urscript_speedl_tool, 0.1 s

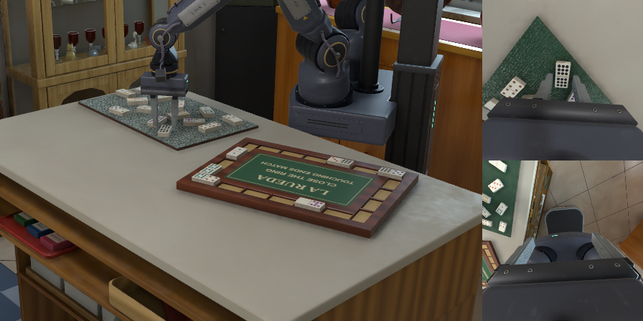R 64 397 2301, 0 100 0, 35 0 93, 110. L -175 671 1886, 0 100 1, -99 0 10, 37. Base. Camera 713, 1 38 92, 100 -3 0

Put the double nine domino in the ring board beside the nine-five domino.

speedl(in_tool([0.000, 0.000, 0.000, 0.00, 0.00, 0.00]), a=5) # right
rq_move(0) # right
speedl(in_tool([0.002, 0.002, 0.040, 0.00, 0.00, 0.00]), a=5) # left
rq_move(170) # left
set_base([0.000, 0.000, 0.00])
